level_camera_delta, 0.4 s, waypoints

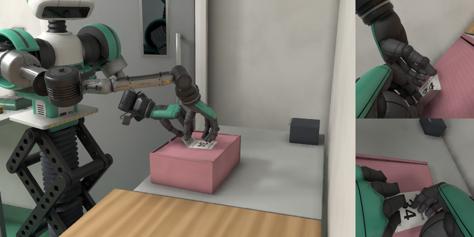R 54 397 1206, -18 98 4, 86 14 50, 52, tips 15 14 124, 21 80 125, 4 80 125, -12 81 122, -27 83 109. L 20 405 1250, 58 81 7, -77 52 37, 2, tips 15 -40 124, 21 -58 125, 4 -57 125, -12 -55 121, -27 -54 109. Base. Camera 531, 0 27 96, 100 1 0

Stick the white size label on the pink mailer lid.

R502512506500500500501t500499500i500500500m500500500r500500500l500501500 L500500500500500500507t499505500i500498500m500498500r500497500l500497500 B500500500
